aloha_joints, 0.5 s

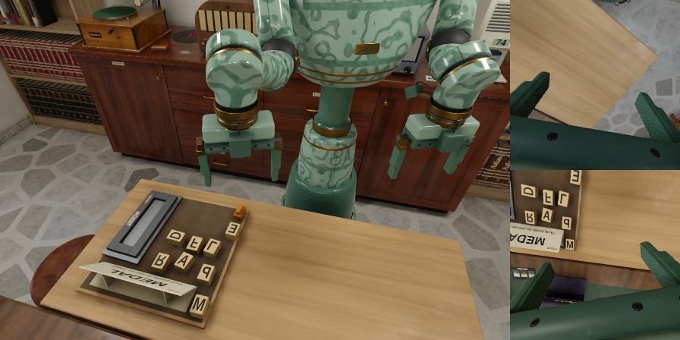R joints 26 -6 22 95 96 157 88, 429 -322 344, 0 0 -100, 0 100 0, 110. L joints 23 -7 -29 85 58 -139 84, 409 46 302, 0 0 -100, 0 100 0, 110. Torso joints 619. Camera 853 -335 725, -75 7 -66, 11 99 -2
[0.403, -0.128, -0.501, 1.483, 1.016, -2.425, 1.465, 1.00, 0.446, -0.113, 0.376, 1.662, 1.675, 2.738, 1.529, 1.00, 0.619]

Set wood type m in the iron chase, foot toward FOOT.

[0.402, -0.133, -0.495, 1.489, 1.017, -2.438, 1.469, 1.00, 0.469, -0.160, 0.430, 1.670, 1.627, 2.710, 1.493, 1.00, 0.604]
